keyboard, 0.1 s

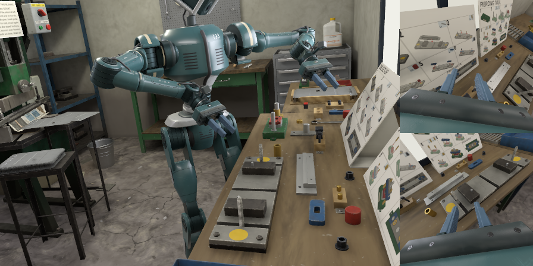R 50 361 1106, 56 59 -59, -73 0 -69, 37. L 440 278 1244, 30 58 -75, -93 0 -38, 41. Base. Camera 502, -4 31 95, 99 12 0

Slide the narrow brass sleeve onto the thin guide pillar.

R> d20 f8 w12 q2
